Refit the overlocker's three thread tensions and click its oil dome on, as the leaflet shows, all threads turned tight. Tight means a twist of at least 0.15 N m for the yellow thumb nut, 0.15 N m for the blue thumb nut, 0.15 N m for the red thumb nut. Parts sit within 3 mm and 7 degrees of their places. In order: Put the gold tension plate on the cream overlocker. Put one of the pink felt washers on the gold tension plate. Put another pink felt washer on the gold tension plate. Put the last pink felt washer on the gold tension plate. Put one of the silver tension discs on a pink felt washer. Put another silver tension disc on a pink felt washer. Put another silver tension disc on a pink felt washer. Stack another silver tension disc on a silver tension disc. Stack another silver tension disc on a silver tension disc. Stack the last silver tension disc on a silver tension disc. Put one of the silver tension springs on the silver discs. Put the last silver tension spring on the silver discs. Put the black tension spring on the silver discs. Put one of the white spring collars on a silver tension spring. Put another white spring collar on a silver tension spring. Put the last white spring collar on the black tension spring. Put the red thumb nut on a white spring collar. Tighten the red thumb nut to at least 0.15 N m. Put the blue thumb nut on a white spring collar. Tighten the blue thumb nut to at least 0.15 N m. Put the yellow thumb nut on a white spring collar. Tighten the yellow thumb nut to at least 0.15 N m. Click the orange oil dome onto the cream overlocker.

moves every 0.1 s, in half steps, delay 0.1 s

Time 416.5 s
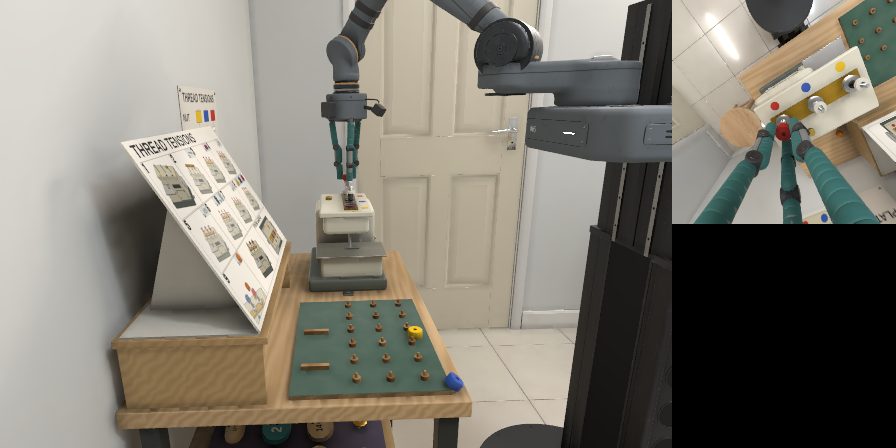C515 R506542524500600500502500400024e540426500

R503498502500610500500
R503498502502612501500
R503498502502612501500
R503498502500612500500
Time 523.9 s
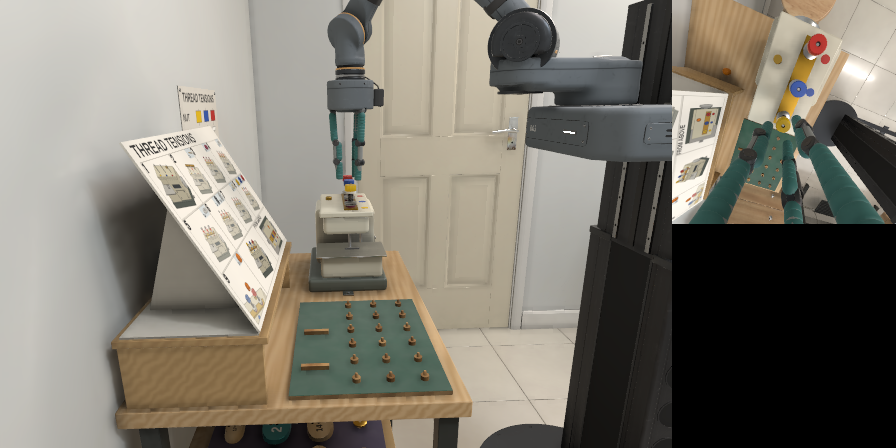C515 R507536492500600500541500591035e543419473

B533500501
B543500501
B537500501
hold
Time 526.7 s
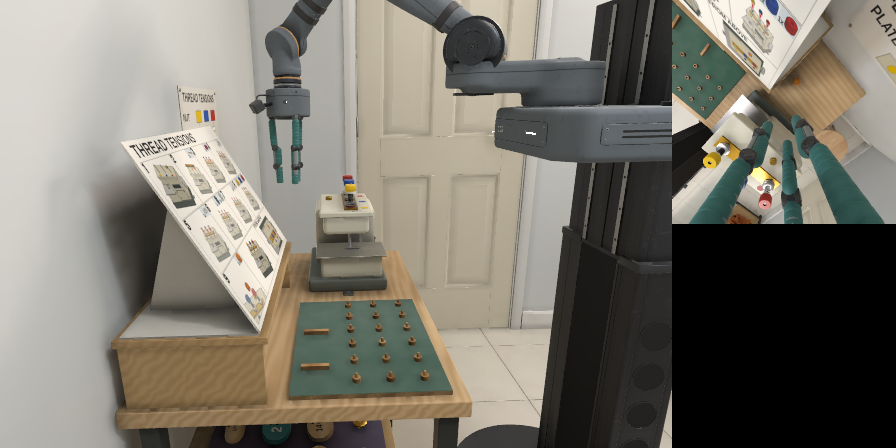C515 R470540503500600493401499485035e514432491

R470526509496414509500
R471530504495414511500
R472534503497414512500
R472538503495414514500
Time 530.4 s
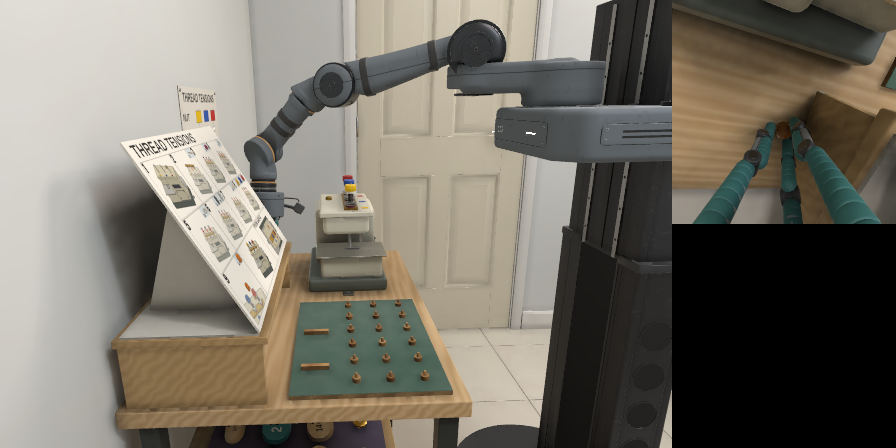C515 R453597495497598481584493447024e501489496

hold
hold
hold
R499500502500500500490
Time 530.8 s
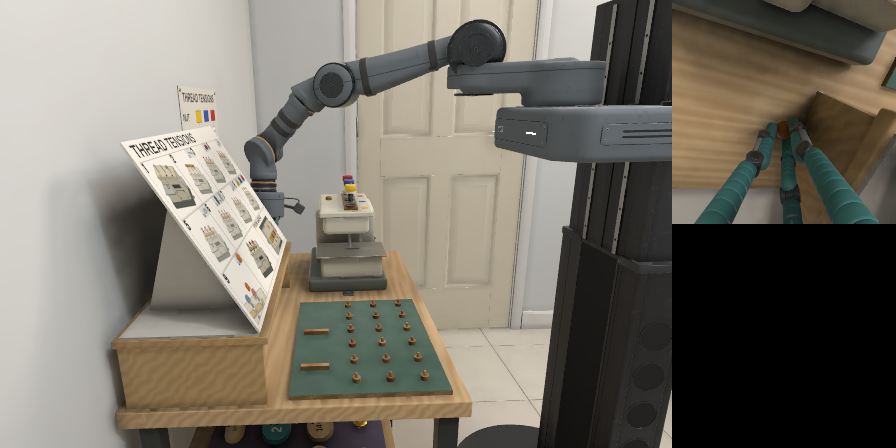C515 R453597495497598481584493447023e501489496

hold
R500500500
hold
hold
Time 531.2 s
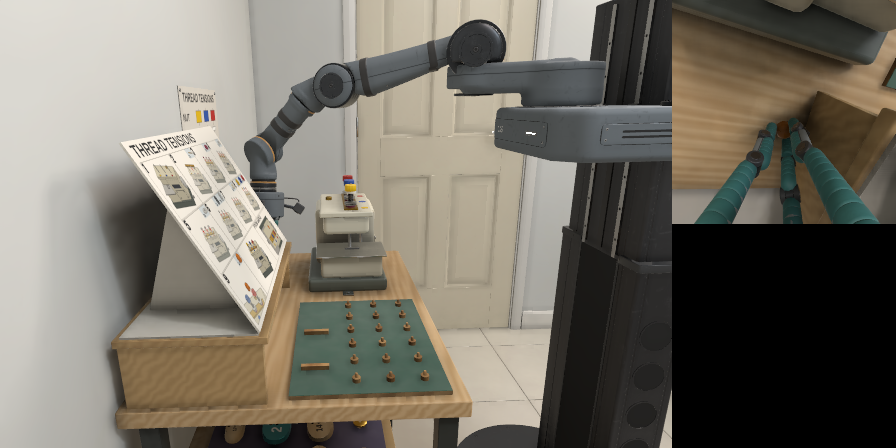C515 R453597495497598481584493447023e501489496

hold
hold
R501490503
R501476503
R500456507
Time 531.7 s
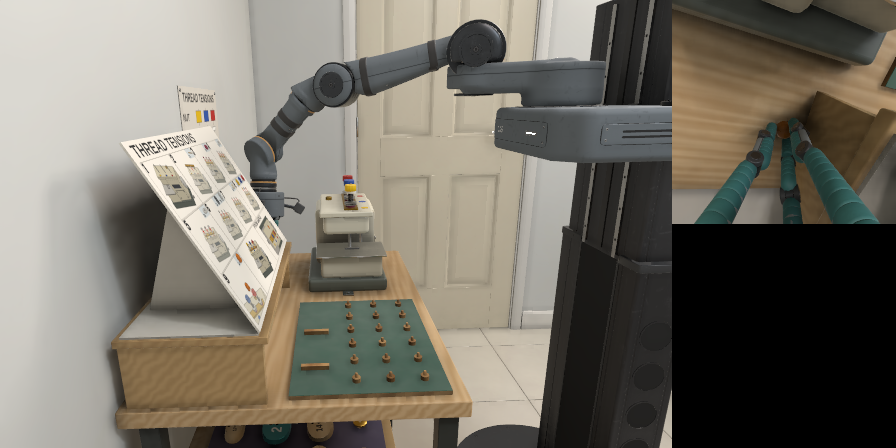C515 R453596495496598481584493447023e501486497

R502442511
R508428517
R513418521499496497500
R518408524
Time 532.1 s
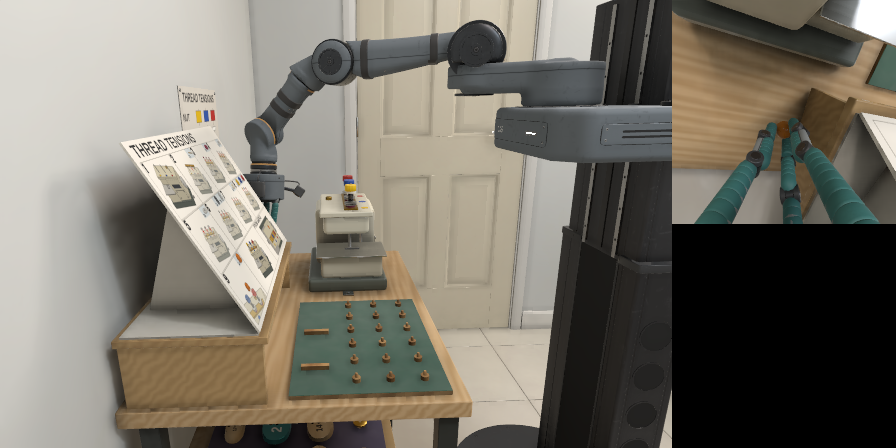C515 R454582498496598482585494447023e502470499

R523402527499494497500
R533402530499492497500
R545406533499490497500
R557414534498488499500
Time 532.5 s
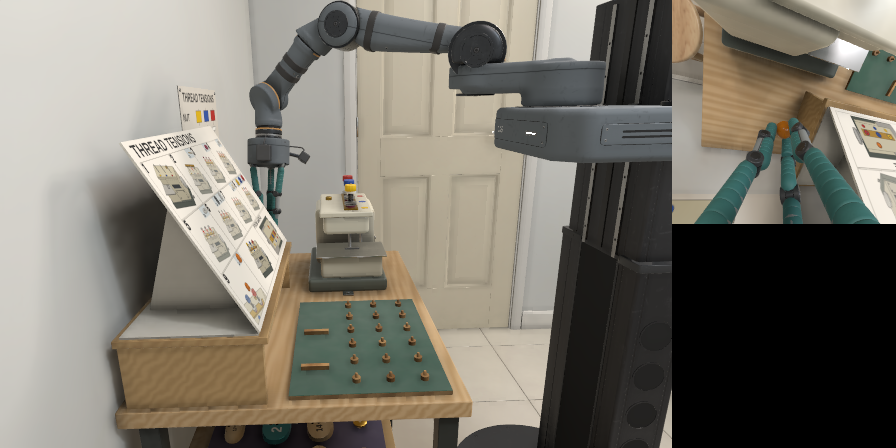C515 R459562505497598482587494451023e508451503

R566422535499486497500
R579434534499482497500
R588450531499482497500
R595476528499482497500
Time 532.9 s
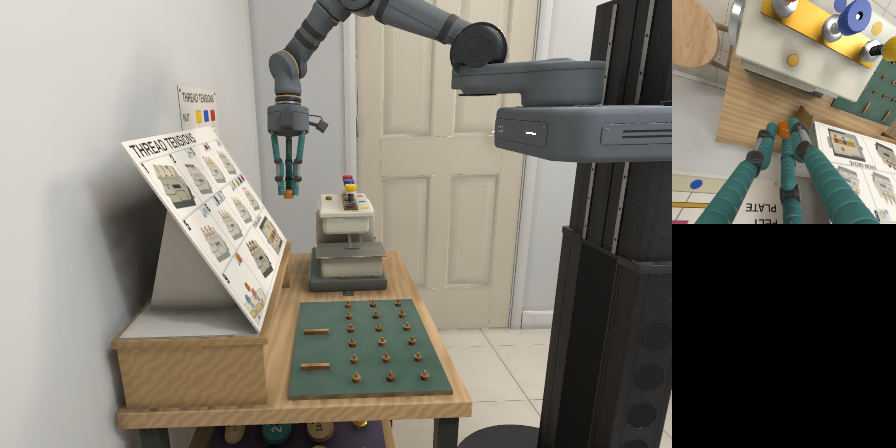C515 R474546512498598482592494461023e520434508

R596498522499482497500
R575510514499488497500
R545514509499492497500
R522516503
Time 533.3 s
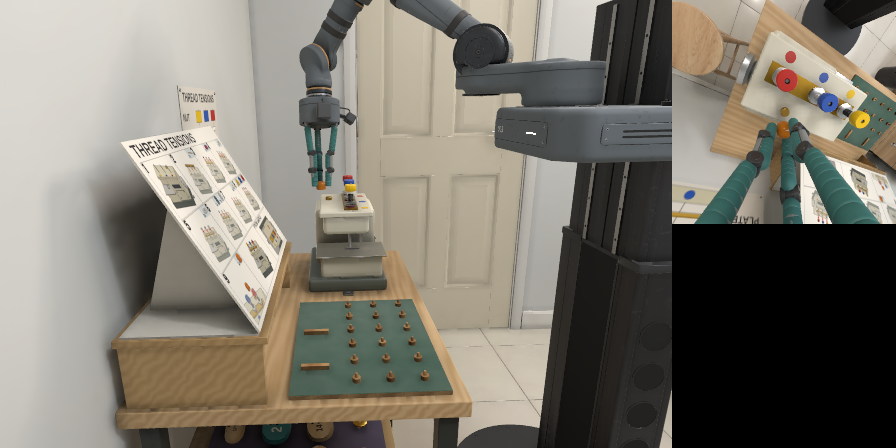C515 R492545516501598481595494471023e527429512

R509514501
hold
R502504501
hold
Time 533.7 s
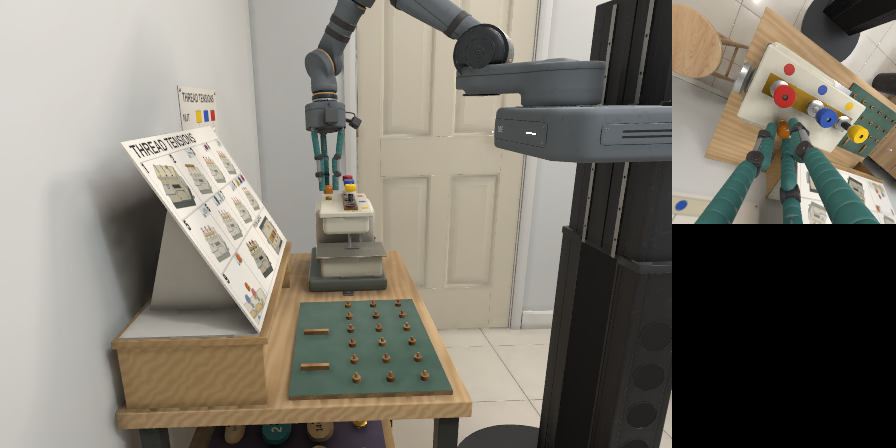C515 R494547517502598481596493472023e527430513

hold
hold
R500506500502500501500
R501512498504500501500
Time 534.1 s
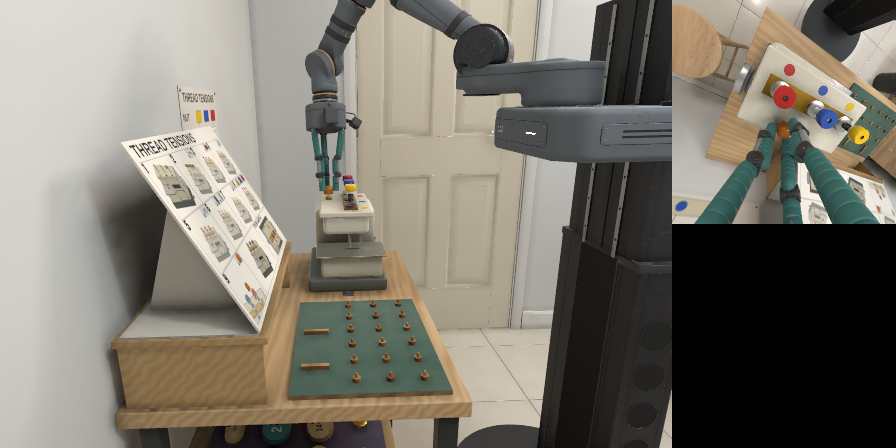C515 R494548517502598482596493472023e527430513

R501514498503506499500
R501512498503514499500
R500510500502518501500
R500510500500518500500
